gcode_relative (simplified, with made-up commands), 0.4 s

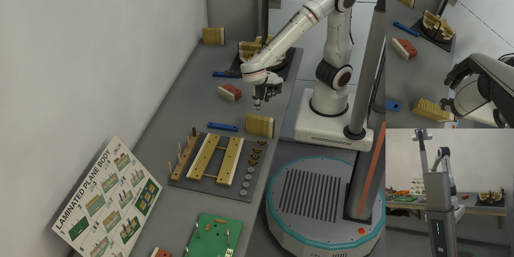R 328 173 1015, 1 -2 -100, -19 -98 2, 37, tips 22 37 177, 33 96 177, 9 96 178, -14 57 94, -31 55 84. Base. Camera 46 1541 2164, 30 -67 -68, -94 -33 -9

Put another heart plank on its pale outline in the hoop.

G91 G1 X-6.3 Y30.0 Z-9.6 A-0.2 B0.4 C5.2 S37.2
